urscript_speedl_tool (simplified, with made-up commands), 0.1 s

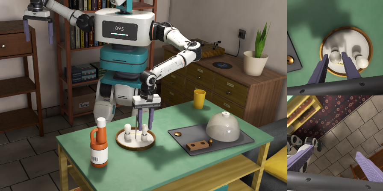R -554 539 1846, 0 100 0, -97 0 23, 128. L 49 837 1450, 0 100 0, -96 0 -30, 40. Base. Camera 914, 2 42 91, 100 -5 0

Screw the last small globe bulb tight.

right: speedl(in_tool([0.000, 0.000, 0.000, 0.00, 0.00, 0.00]), a=5)
right: rq_move(0)
left: speedl(in_tool([0.001, 0.006, 0.004, -0.01, 0.01, -2.02]), a=5)
left: rq_move(175)
set_base([0.000, 0.000, 0.00])
